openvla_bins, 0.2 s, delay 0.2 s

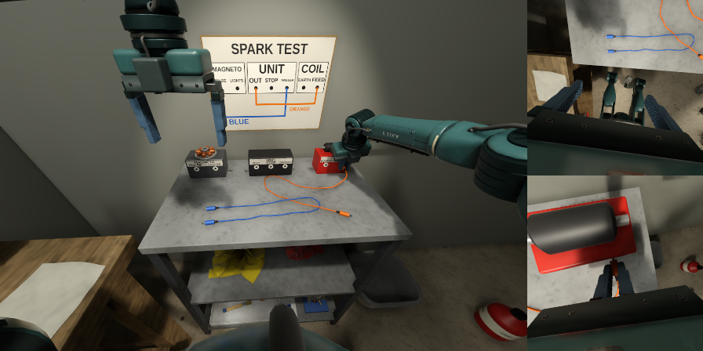R 302 -36 664, 16 53 83, 98 -18 -7, 11. L -130 -67 300, 0 80 60, 100 5 -7, 110. Camera 418, 0 -80 -59

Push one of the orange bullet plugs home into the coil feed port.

128 127 130 128 128 128 1 128 128 128 128 128 128 255
